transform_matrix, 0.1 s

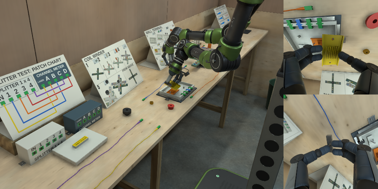R 641 -234 93, 0 -1 -100, -90 44 0, 3, tips 0 -10 129, 12 10 131, -12 10 131. L 471 8 87, 16 -15 -98, 15 98 -13, 35, tips 0 26 128, 12 -27 131, -12 -27 131. Base. Camera -170 1295 785, 49 -73 -47, -83 -56 2
right matrix: -0.439 -0.899 -0.003 0.641 -0.899 0.439 -0.007 -0.234 0.008 0.000 -1.000 0.093; gripper: 0.003; thumb: 0.000 -0.010 0.129; index: 0.012 0.010 0.131; middle: -0.012 0.010 0.131
left matrix: -0.977 0.147 0.157 0.471 0.124 0.981 -0.149 0.008 -0.176 -0.126 -0.976 0.087; gripper: 0.035; thumb: 0.000 0.026 0.128; index: 0.012 -0.027 0.131; middle: -0.012 -0.027 0.131
base: 0.000 0.000 0.000

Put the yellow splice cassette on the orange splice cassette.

right matrix: -0.439 -0.899 -0.004 0.641 -0.899 0.439 -0.007 -0.234 0.008 0.000 -1.000 0.093; gripper: 0.000; thumb: 0.000 -0.006 0.127; index: 0.012 0.006 0.129; middle: -0.012 0.008 0.130
left matrix: -0.926 0.350 0.144 0.473 0.333 0.934 -0.129 0.005 -0.179 -0.071 -0.981 0.086; gripper: 0.020; thumb: 0.000 0.020 0.126; index: 0.012 -0.023 0.130; middle: -0.012 -0.023 0.130
